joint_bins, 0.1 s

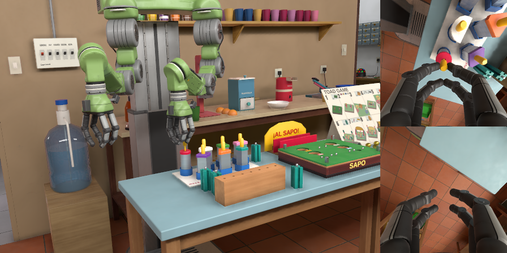R joints 29 -22 88 48 117 152 55, 427 -394 999, 0 0 -100, 84 54 0, 23, tips 18 -19 146, 18 20 147, -18 19 147, -18 -20 147. L joints -46 -17 72 55 124 143 10, 366 -96 944, 0 0 -100, 94 35 0, 9, tips 18 12 146, 18 -13 146, -18 -6 144, -18 6 144. Torso joints 764. Base. Camera 1460 -588 1236, -88 43 -20, 45 89 -5

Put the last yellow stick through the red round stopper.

128 128 128 128 128 128 128 48 128 128 128 128 128 128 128 128 128 128 128 128 128 129 123 130 131 124 131 0 128 128 128 128 128 128 128 128 128 128 128 128 128 128 128 128
